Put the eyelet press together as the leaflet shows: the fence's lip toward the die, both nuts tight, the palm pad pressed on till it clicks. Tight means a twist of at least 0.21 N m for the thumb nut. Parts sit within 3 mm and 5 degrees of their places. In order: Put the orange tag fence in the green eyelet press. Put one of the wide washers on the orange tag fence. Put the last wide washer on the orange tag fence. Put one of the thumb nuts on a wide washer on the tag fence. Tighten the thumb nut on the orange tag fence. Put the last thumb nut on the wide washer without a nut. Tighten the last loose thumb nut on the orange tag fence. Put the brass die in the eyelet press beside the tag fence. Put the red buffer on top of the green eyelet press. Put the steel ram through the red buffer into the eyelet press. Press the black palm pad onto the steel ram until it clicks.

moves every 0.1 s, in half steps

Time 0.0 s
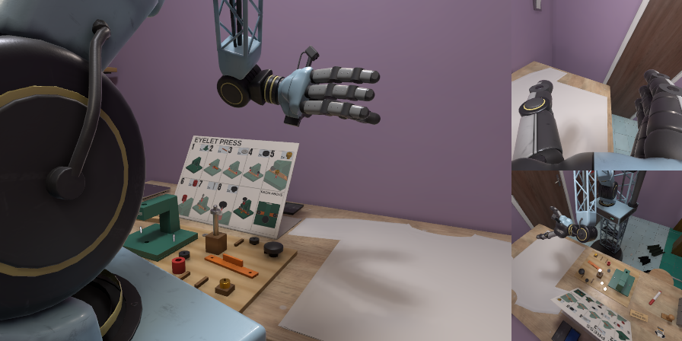C512 R557504421588517456461473412152t500408676i530590678m500590678r470590678e494410371

hold
B495500500
B482500500
B467500500
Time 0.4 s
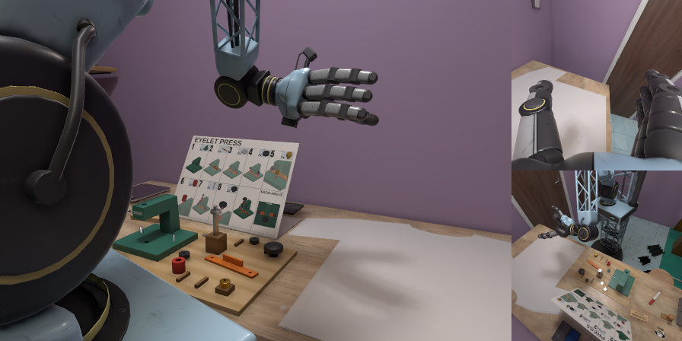C512 R554505418588517456461473412152t500408676i530590678m500590678r470590678e492410369

B455500500
B449500500
B450500500
B458500500
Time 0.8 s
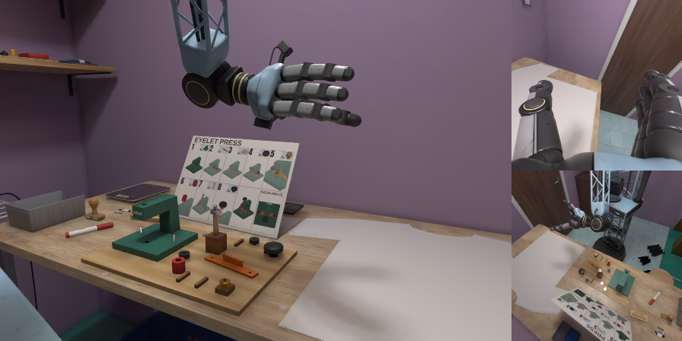C512 R540504401588517456461473412152t500408676i530590678m500590678r470590678e478410354

B472500500
hold
hold
hold
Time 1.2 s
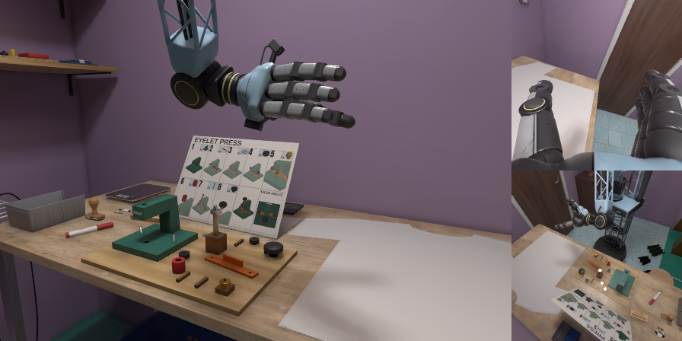C512 R537504398588517456461473412152t500408676i530590678m500590678r470590678e474409348

hold
hold
R502502501
Re502496505
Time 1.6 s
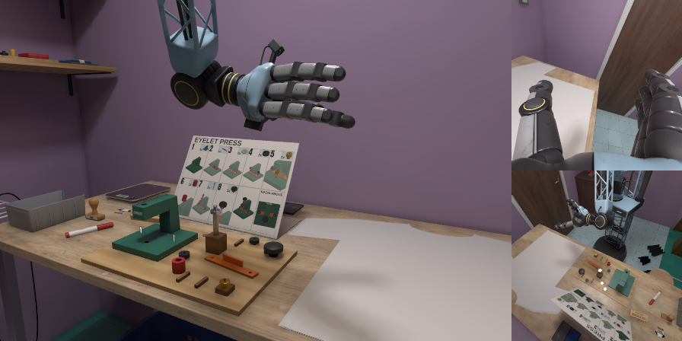C512 R537504398588517456461473412152t500408676i530590678m500590678r470590678e474410348

Re505492510
Re505486515
R500502500e508484518
Re509482521
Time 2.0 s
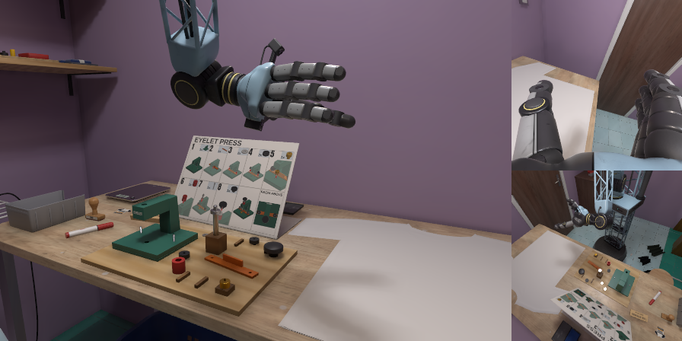C512 R537504398588517456461473412152t500408676i530590678m500590678r470590678e475407351

Re509482522
Re509480522
Re509480522
Re509480522
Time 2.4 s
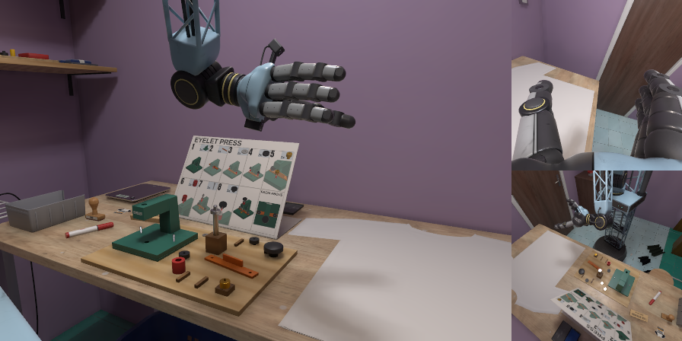C512 R537504398588517456461473412152t500408676i530590678m500590678r470590678e477403356

Re509482522
Re508484518
Re505486515
R499498497e505490510
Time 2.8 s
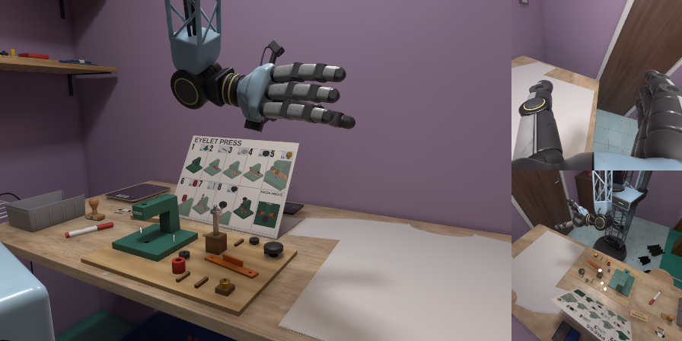C512 R537504398588517456461473412152t500408676i530590678m500590678r470590678e478400360

Re502492505
hold
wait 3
Ri500501499r500501499
Ri500509496r500509496
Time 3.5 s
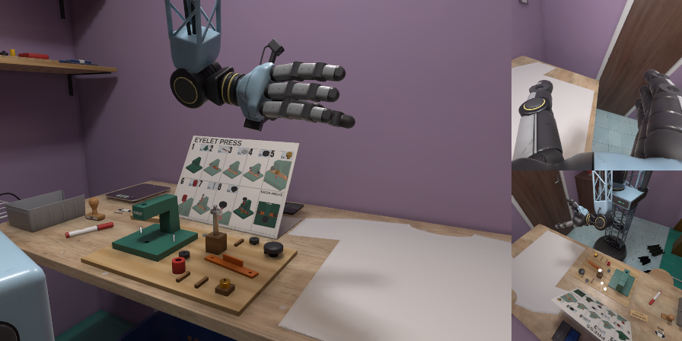C512 R537504398588517456461473412152t500408676i530590678m500590678r470590678e479399361

Ri500517491r500517491
Ri500523487r500523487
Ri500519488r500519488
Ri500516489r500516489
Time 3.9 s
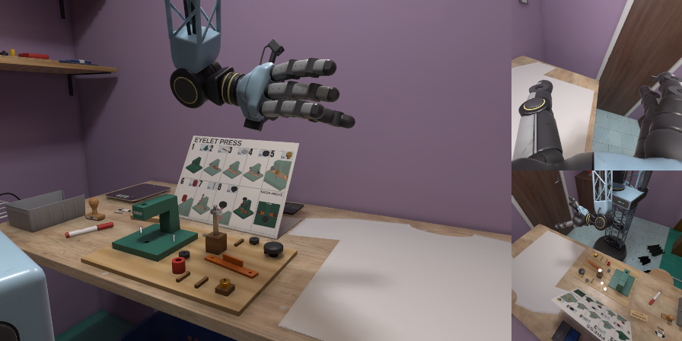C512 R537504398588517456461473412152t500407676i530612667m500590678r470612667e479399361

Ri500510492r500510492
Ri500507495r500507495
Ri500505496r500505496
R497502503t500503500i500504497m500498500r500504497
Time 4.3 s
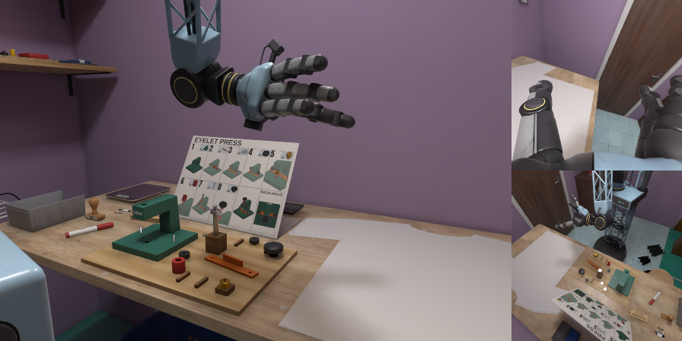C512 R537504398588517456461473412152t500407676i530623658m500590678r470623658e479399361

R490504509t500506500m500494500
R481514516t500509500i500501499m500491500r500501499
R469534525499500502500t500510500m500490500
R460552532498496510500t500510499m500490499
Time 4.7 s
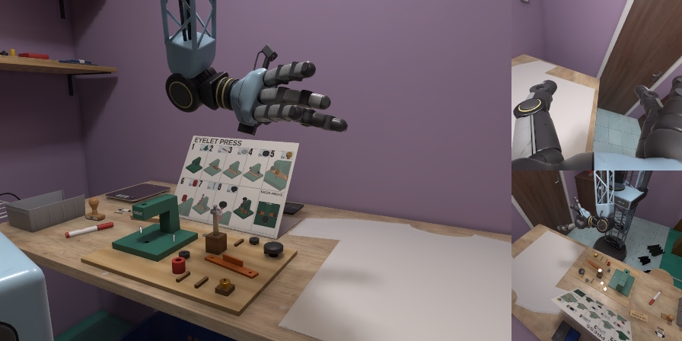C512 R533508401588518456461473412141t500416676i530624657m500581679r470624657e478402365

R454564536497492526500t500509499m500489499
R453572534497486542500t500507500m500489500
R453580536497480552500t500506500m500490500e528496487
R449586539498474557500t500506500m500489500e537494482
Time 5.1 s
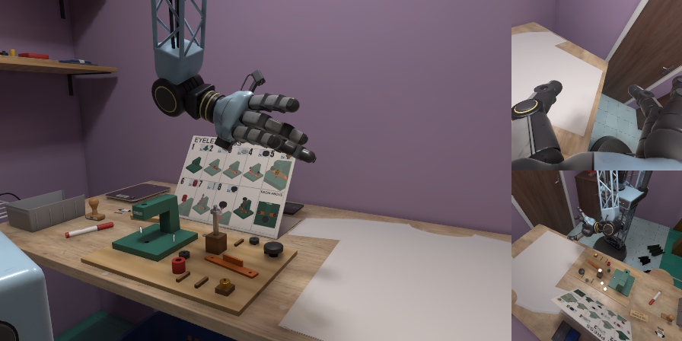C512 R523523409585539463478462410119t500425676i530624657m500568678r470624657e480405367

R447590540498468557500t500507500m500489500e540496479
R445592539500464558500t500508500m500495500
R447592540502462556500t500509499m500495500
R448592542506458553500t500509500
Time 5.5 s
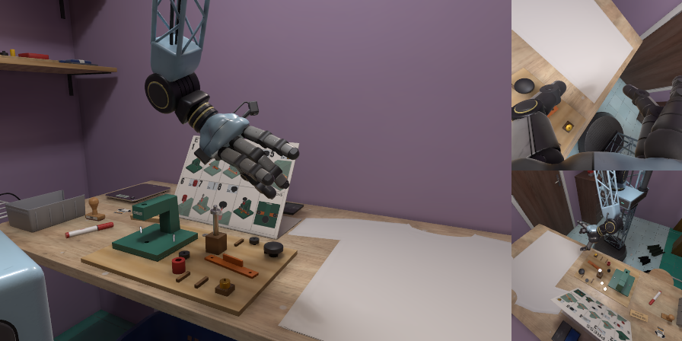C512 R511544419570569482516460410102t500434676i530625657m500559678r470625657e488406364

R448592542509456550500t500509500m500497500
R446594542510454547500t500502500i500499501m500491500r500499501e561524486
R448594542514454542500t500497500i500501500m500499500r500501500e565534492
R450594541516456538500t500499500
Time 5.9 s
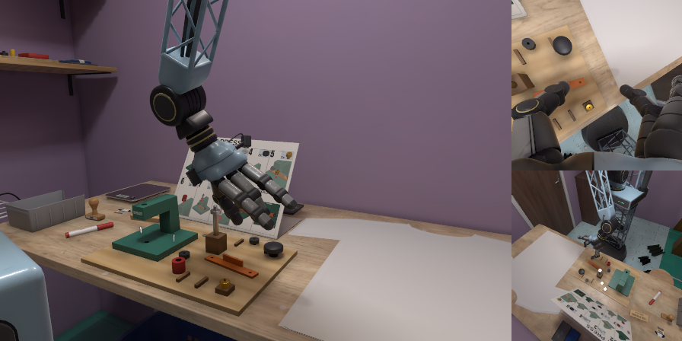C512 R499564429547588505555476420090t500439676i530624657m500552678r470624657e499412363

R454586538518460532500t500504500
R460578534515464527500
R470566529514470520500e543548505
R481552523511480515500t500502500e537544505
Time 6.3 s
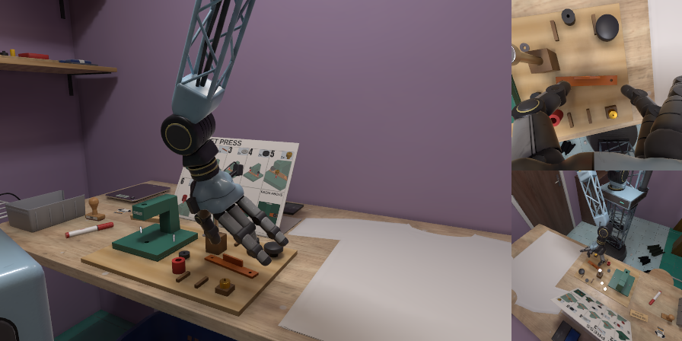C512 R490581437526594523576495436090t500442676i530625656m500555678r470625656e508422365

R491538514508490507500e522534508
R495524507
R499512504
hold
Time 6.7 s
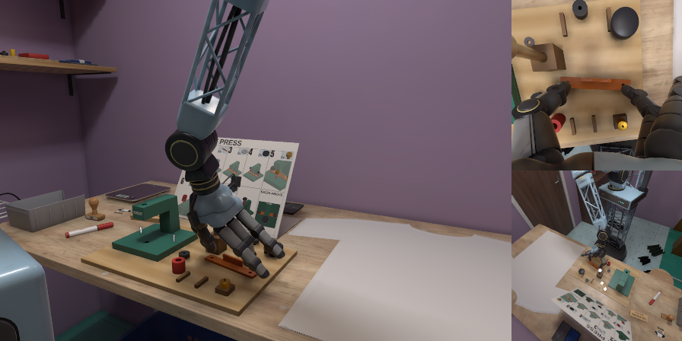C512 R489587439522594527579499439090t500442676i530625656m500555678r470625656e510427367

hold
hold
R503500503t500502500m500497500
R505500508t500504500m500495500
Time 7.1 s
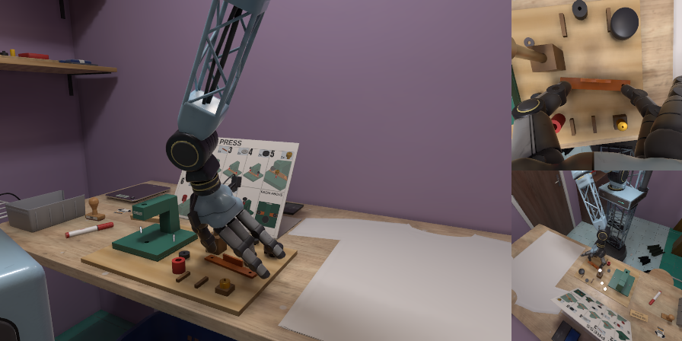C512 R489587439522594528579499439089t500442676i530625656m500555678r470625656e511427367

R508506512502500501500m500495500
R510514514t500504500m500495500
R507514509t500504500m500495500
R504510506t500504500m500495500
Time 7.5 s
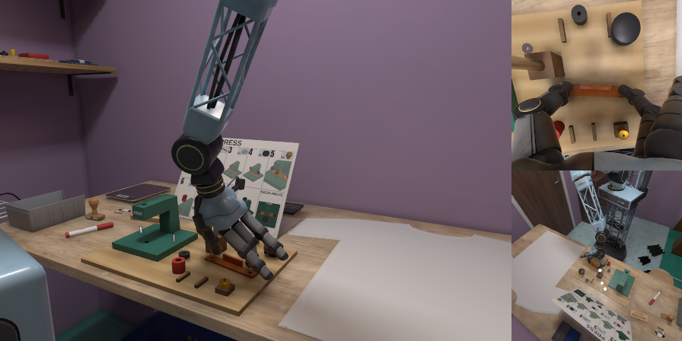C512 R491589442521594528579500439079t500446676i530625656m500549678r470625656e511429368

Rt500505500m500495500
R500502500t500505500m500495500
Rt500505500m500495500
Rt500505500m500495500
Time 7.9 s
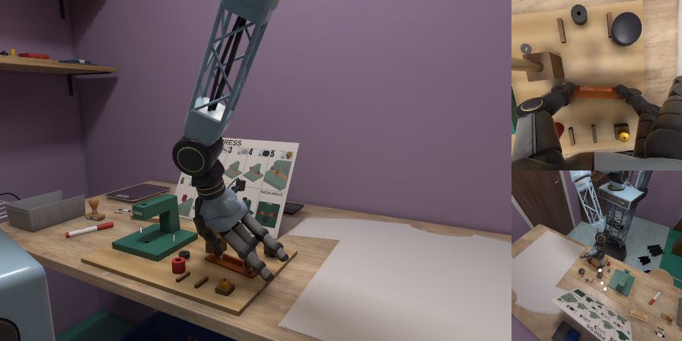C512 R491590442522593528579500439069t500451676i530625656m500543678r470625656e511430369

Rt500505500m500495500
Rt500505500m500495500
Rt500505500m500495500
Rt500505500m500495500
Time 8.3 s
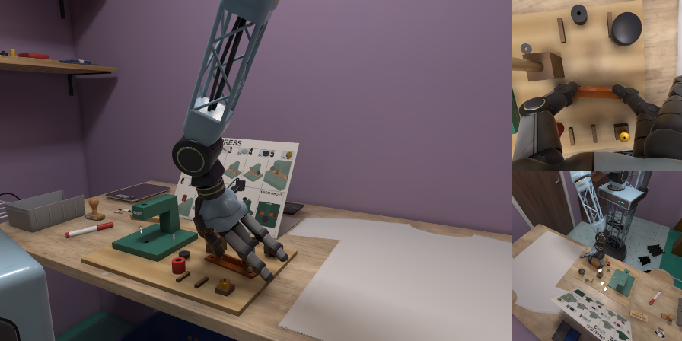C512 R491590442522593528579500439058t500456676i530625656m500538678r470625656e511430369

Rt500505500m500501500
Rt500507499i500497503m500490498r500497503
Rt500514497i500493506m500478494r500493506
Rt500519495i500493506m500468490r500493506
Ri500492506r500492506
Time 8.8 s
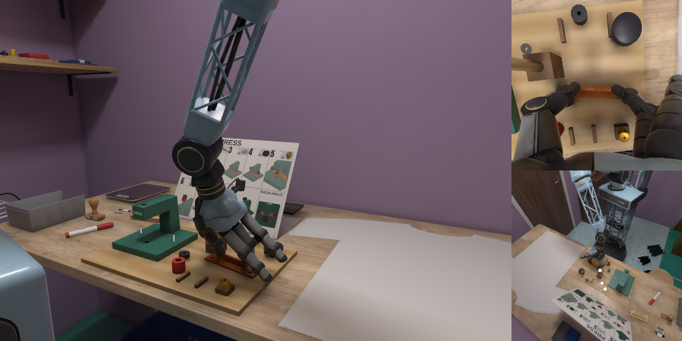C512 R491590442522593528579500439054t500459676i530620661m500537678r470620661e511430369

Rt500520495i500492506m500469490r500492506
R500498500i500492506r500492506
R500488500i500492505r500492505
R498476499i500492505r500492505
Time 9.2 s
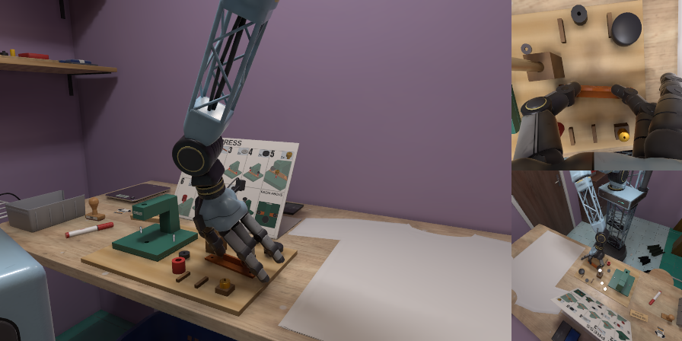C512 R491589442522593528579500439053t500460676i530611668m500536678r470611668e511429368

R489460496499502502500i500492505r500492505e493470485
R475450493500510504500i500492505r500492505e490464481
R456454488501524509500i500492504r500492504e485468488
R437464485499538515500e482478497
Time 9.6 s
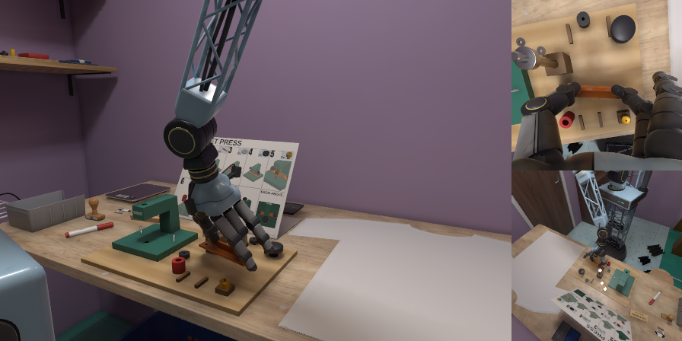C512 R486580441521594527574503432053t500460676i530601674m500536678r470601674e509423365

R422478486497550520500e480492508
R416490486499558521500i500496502r500496502e479502516
R415498487497560520500
R418502491497562520500
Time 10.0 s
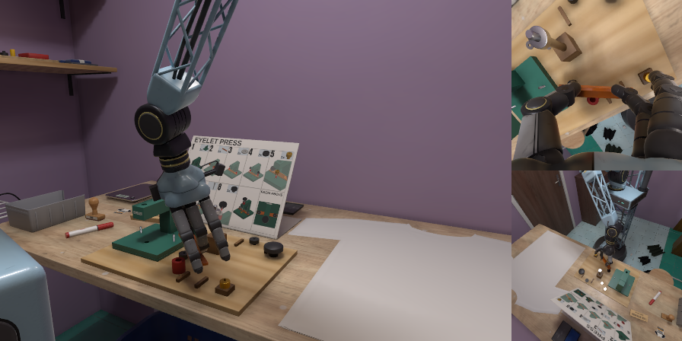C512 R469577438516597519540511409053t500460676i530596676m500536678r470596676e504422368

R422504497495562519500
R428506499494562517500
R433506503494560515500e481524527
R438506505493560512500
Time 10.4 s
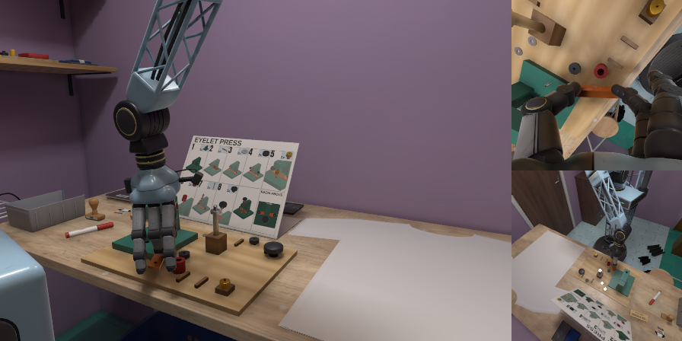C512 R453578437510599510494511401053t500460676i530595676m500536678r470595676e499425374

R441506508491562512500
R446504512491562512500
R450504513492562510500
R458504516490562509500
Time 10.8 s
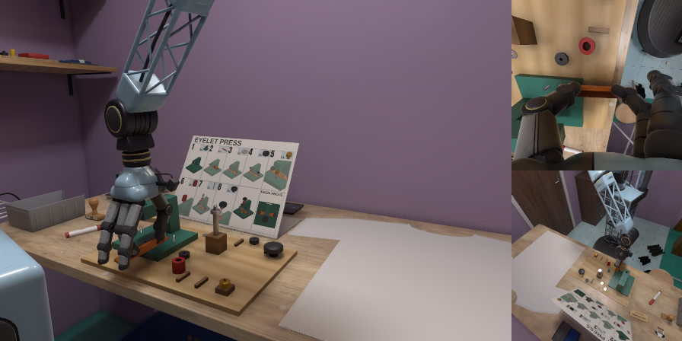C512 R441580439505600501449503414053t500460676i530595676m500536678r470595676e494429379

R460502521489562507500
R465500525488562504500e483528523
R468498529488562504500
R475498531486562503500
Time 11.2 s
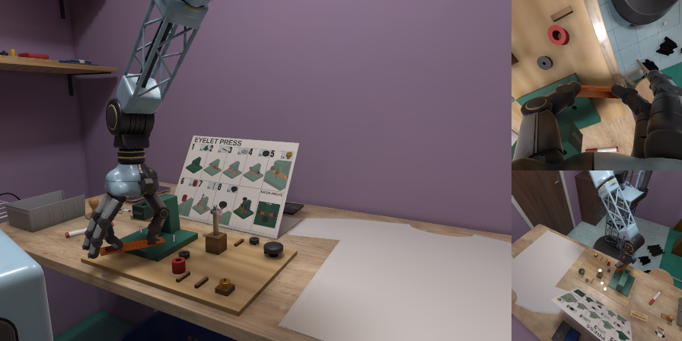C512 R433580444499600491416494446053t500460676i530595676m500536678r470595676e489435384

R480496535485562501500
R483496539485562499500
R490494543484560498500
R497494548484560496500
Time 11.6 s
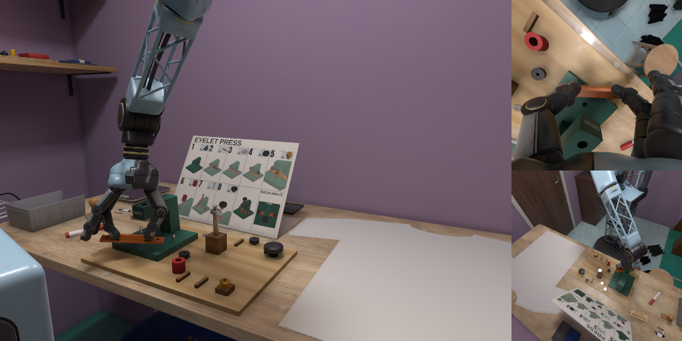C512 R429579452493598482401491490053t500460676i530595676m500536678r470595676e484441389

R504494553482560496500
R509492557483558494500
R517494558483552494500
R520496555486542493500
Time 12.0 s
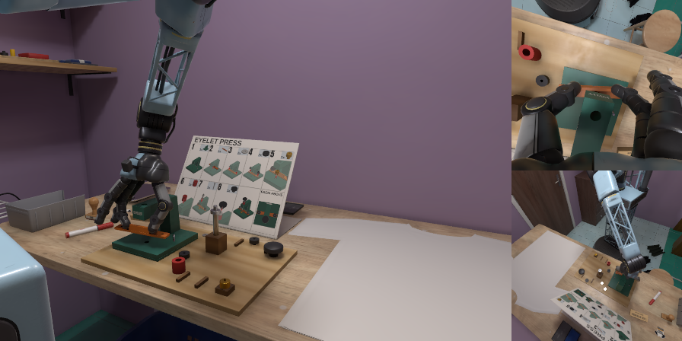C512 R431577464487596474406496533053t500460676i530595676m500536678r470595676e479449394

R523502547489528494500
R519504539494516498500
R517504530498508499500
R513504522
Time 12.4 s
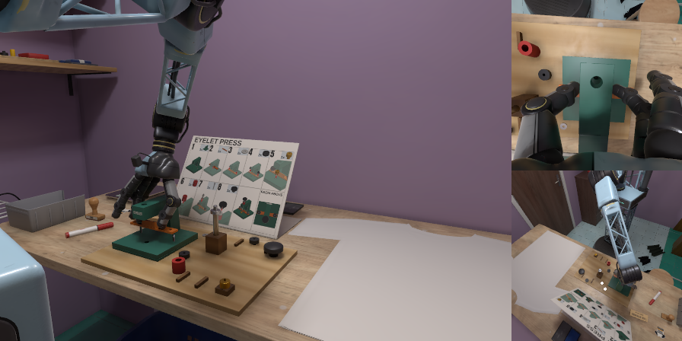C512 R435578473485594470412501547053t500460676i530595676m500536678r470595676e476457397

hold
R501500503
hold
hold
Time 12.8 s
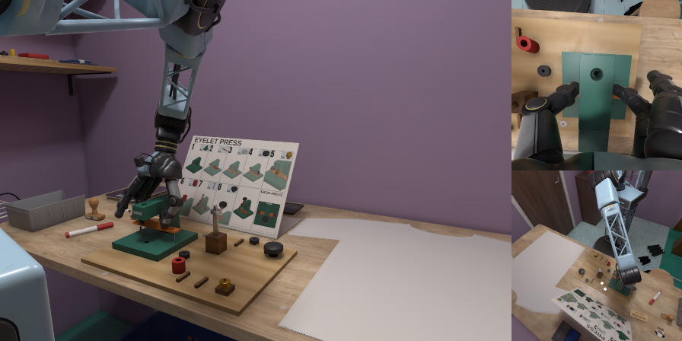C512 R436578474485594471412501547053t500460676i530595676m500536678r470595676e476458397

R500500500
R503504499503500499500
R503508499
R503508499
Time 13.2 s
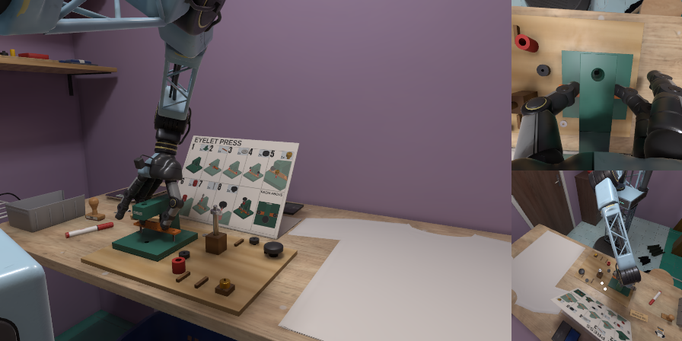C512 R436580474485595472412501547053t500460676i530595676m500536678r470595676e476458397

R501510498e509510499
R501510498e508512501
R501510498e504510501
R500510500e500506500
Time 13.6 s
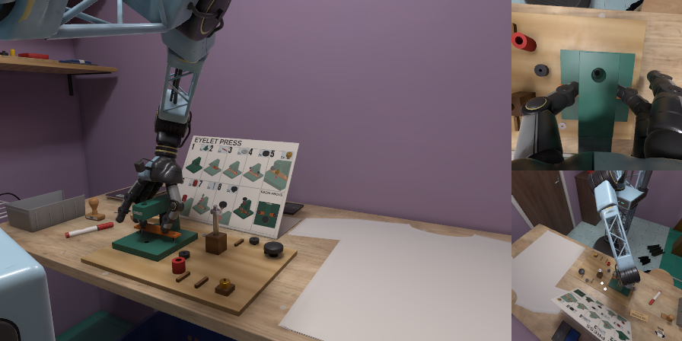C512 R436582474485595472412501547053t500460676i530595676m500536678r470595676e477460398

R500510500e497506503
R502510501
R500510500
R501512498
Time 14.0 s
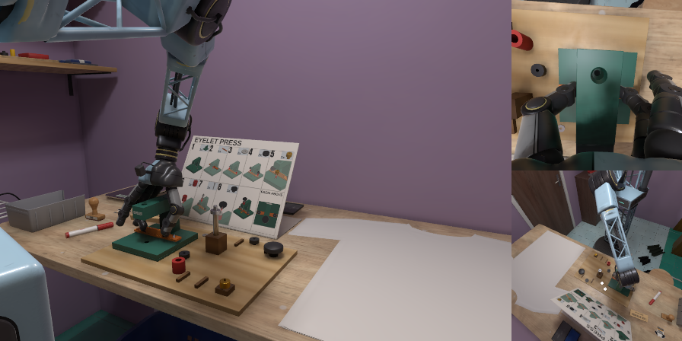C512 R436584474485595471412501547053t500460676i530595676m500536678r470595676e476461398

R500510500
R500508500
hold
R501502498
hold
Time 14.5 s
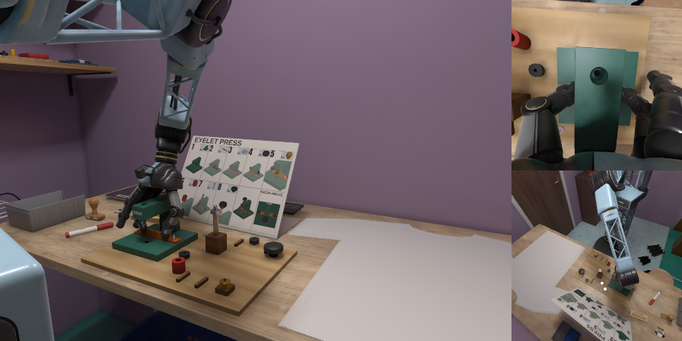C512 R436586474485595472412501547053t500460676i530595676m500536678r470595676e476462398

hold
Rt500510498m500484497
R500504500t500499500m500499500
Rm500501500
hold
Rt500499500m500501500
R501502498
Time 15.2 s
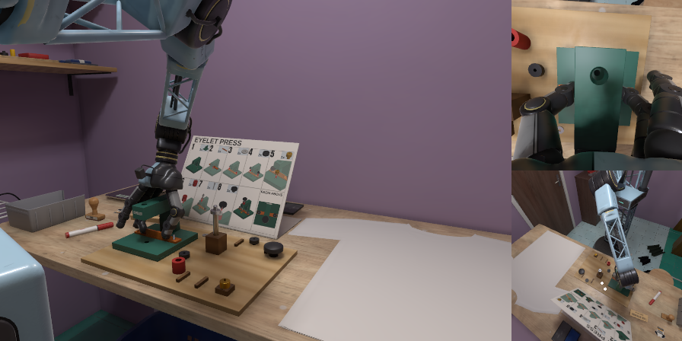C512 R436586474485595472412501547057t500458676i530595676m500538678r470595676e476463398

R500492496t500495500i500502499m500505500r500502499
R498482495t500495500i500516492m500506500r500516492
R498476495t500496500i500522487r500522487
R498476495t500499500i500520487m500502500r500520487
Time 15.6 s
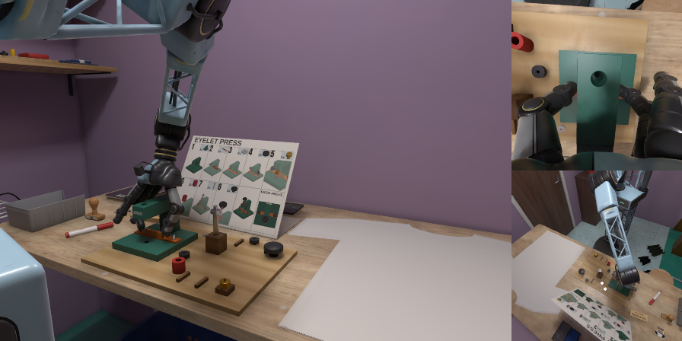C512 R436583473485595472412501547066t500454676i530609670m500543678r470609670e476460398

Ri500511491r500511491
R501494498t500501500i500509493r500509493
Ri500507494r500507494
Rr500505496
